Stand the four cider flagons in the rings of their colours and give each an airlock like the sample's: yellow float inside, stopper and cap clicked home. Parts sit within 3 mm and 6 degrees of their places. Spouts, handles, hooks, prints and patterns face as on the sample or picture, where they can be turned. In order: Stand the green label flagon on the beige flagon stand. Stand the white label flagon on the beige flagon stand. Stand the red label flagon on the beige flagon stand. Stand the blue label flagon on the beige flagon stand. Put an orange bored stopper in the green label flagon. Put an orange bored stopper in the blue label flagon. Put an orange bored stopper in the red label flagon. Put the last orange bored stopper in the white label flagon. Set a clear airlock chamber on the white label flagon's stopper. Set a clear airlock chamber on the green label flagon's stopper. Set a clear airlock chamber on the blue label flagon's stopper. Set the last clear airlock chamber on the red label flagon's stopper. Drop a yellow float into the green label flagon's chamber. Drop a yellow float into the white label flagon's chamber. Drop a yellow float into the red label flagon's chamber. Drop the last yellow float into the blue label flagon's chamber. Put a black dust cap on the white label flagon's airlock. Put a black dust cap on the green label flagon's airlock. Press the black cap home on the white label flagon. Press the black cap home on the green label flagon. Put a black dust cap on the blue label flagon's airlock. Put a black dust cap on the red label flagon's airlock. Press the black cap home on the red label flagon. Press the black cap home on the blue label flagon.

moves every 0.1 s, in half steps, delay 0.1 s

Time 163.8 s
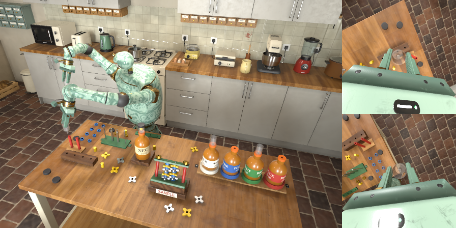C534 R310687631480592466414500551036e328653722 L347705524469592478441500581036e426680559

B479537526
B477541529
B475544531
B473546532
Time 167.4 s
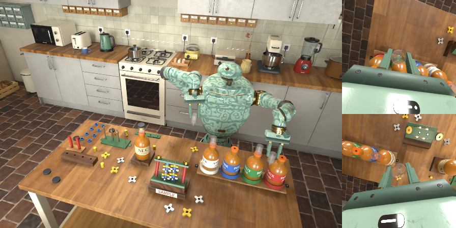C534 R541687523506592461401500483036e495653605 L638705465490592463403499523036e674680543

B497553531
B498547527
B498542524
B498535520
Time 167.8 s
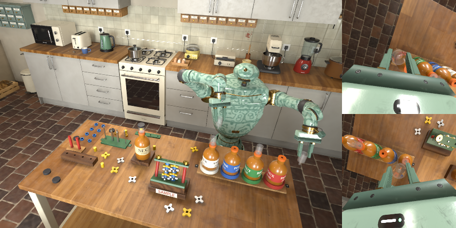C534 R572687516509592462403500475036e523653592 L673705466493592462401499515036e707680547

B499527516
B499520512
B500513508
hold
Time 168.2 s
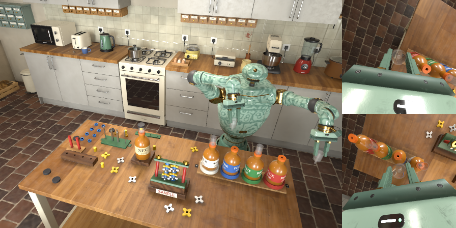C534 R593687513512592462405500470036e539653587 L697705469496592462400499510036e725680552

hold
hold
hold
hold
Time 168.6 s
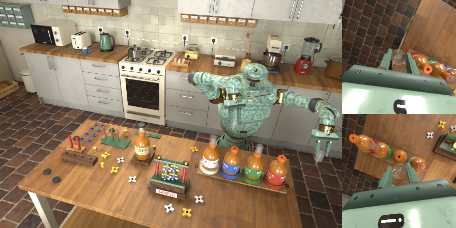C534 R593687513512592462405500470036e540653586 L697705469496592462400500510036e727680552

hold
hold
hold
hold
